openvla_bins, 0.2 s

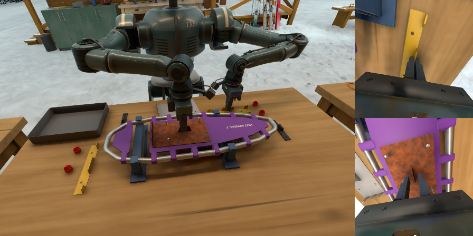R 20 27 593, 5 77 64, 11 63 -77, 22. L 236 -49 797, 4 77 64, -10 -63 77, 2. Base. Camera 501, -4 -77 -64

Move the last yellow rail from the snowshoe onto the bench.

129 132 131 128 128 128 51 128 128 128 128 128 128 0 128 128 128
